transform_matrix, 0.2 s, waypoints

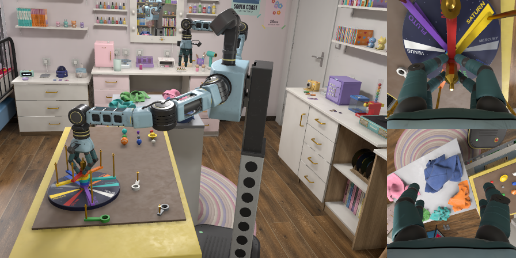R 354 -442 371, 0 0 -100, 0 100 0, 112, tips 19 -66 131, 19 66 131, -19 66 131, -19 -66 131. L 513 519 107, 0 0 -100, 100 -1 0, 9, tips 19 13 130, 19 -13 130, -19 -12 130, -19 12 130. Base. Camera -134 1639 766, 18 -92 -36, -98 -22 5
right matrix: -1.000 0.000 0.002 0.354 0.000 1.000 -0.002 -0.442 -0.002 -0.002 -1.000 0.371; gripper: 0.112; thumb: 0.019 -0.066 0.131; index: 0.019 0.066 0.131; middle: -0.019 0.066 0.131; ring: -0.019 -0.066 0.131
left matrix: 0.010 1.000 0.003 0.513 1.000 -0.010 0.001 0.519 0.001 0.003 -1.000 0.107; gripper: 0.009; thumb: 0.019 0.013 0.130; index: 0.019 -0.013 0.130; middle: -0.019 -0.012 0.130; ring: -0.019 0.012 0.130
base: 0.000 0.000 0.000

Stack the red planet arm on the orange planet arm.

right matrix: -1.000 0.000 0.001 0.354 0.000 1.000 -0.001 -0.443 -0.001 -0.001 -1.000 0.371
left matrix: 0.000 1.000 0.004 0.513 1.000 0.000 0.004 0.520 0.004 0.004 -1.000 0.103; gripper: 0.000; thumb: 0.018 0.006 0.128; index: 0.020 -0.002 0.125; middle: -0.018 -0.008 0.129; ring: -0.018 0.008 0.128
base: 0.000 0.000 0.001
